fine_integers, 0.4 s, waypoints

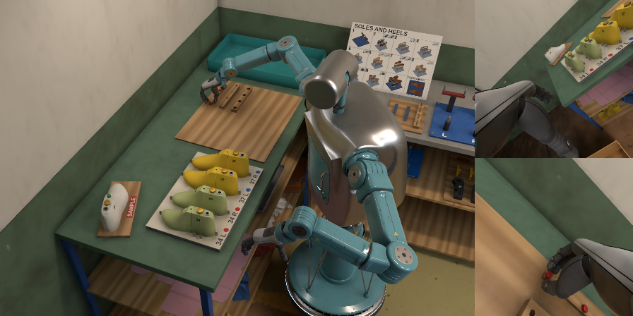R 422 -695 833, 0 1 -100, 81 -58 0, 23, tips 15 28 124, 24 65 125, 6 66 125. L 449 350 997, 0 0 -100, -87 50 0, 96, tips 15 12 123, 21 -106 124, 4 -106 125. Base. Camera 718 1247 2246, -15 -72 -67, -97 23 -3
42212,-69467,83256,-27903,-14294,-56,2289,1512,2781,12385,2372,6546,12501,631,6594,12508,44949,34950,99665,15705,-27187,33,9600,1516,1199,12309,2119,-10566,12424,410,-10619,12530,0,0,0

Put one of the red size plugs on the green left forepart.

42230,-69418,82994,-28031,-14212,39,1626,1512,3181,12385,2372,6146,12501,631,6094,12508,44929,35001,99635,15716,-27204,62,9600,1515,1192,12311,2122,-10561,12426,410,-10614,12531,-11,18,0
